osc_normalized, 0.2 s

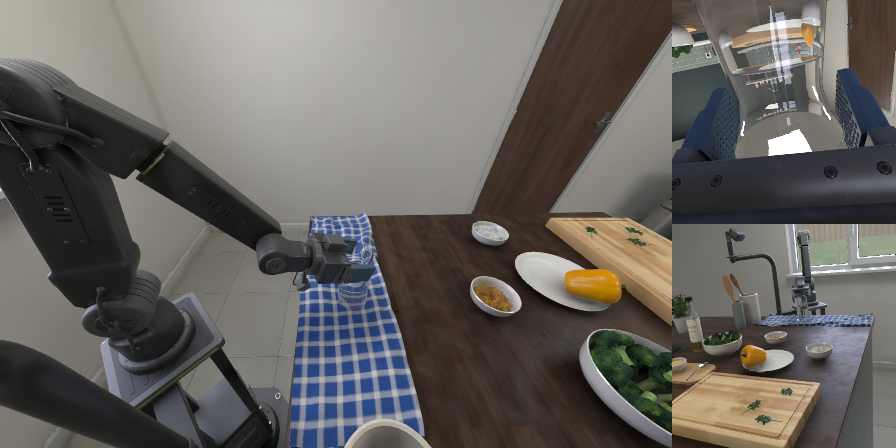R 371 -234 141, 83 -41 -38, 44 90 0, 76. Camera 83 -440 492, 59 55 -59, 69 -73 0

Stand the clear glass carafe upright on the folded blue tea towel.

[0.000, 0.000, 0.000, 0.000, 0.000, 0.000, -0.98]
